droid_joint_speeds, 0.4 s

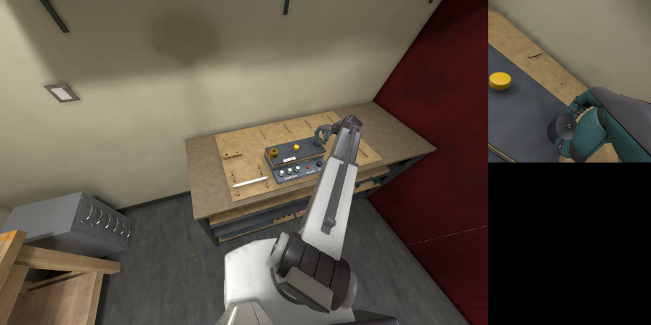R joints 36 88 173 29 -65 -55, 679 -350 960, -1 0 -100, 98 20 -1, 41, tips 15 17 122, 24 73 123, 6 72 123, -8 29 64, -17 31 56. Torso joints 686. Base. Camera 28 163 1658, 60 -6 -80, -9 -100 0

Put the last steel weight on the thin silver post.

[0.00, -0.01, 0.001, 0.00, 0.01, 0.00, 0.59, -0.003, -0.051, 0.011, 0.004, 0.026, 0.002, -0.001, 0.027, 0.006, -0.002, 0.000, 0.002, 0.000, 0.000, 0.000, 0.000, 0.000, 0.000, 0.000]
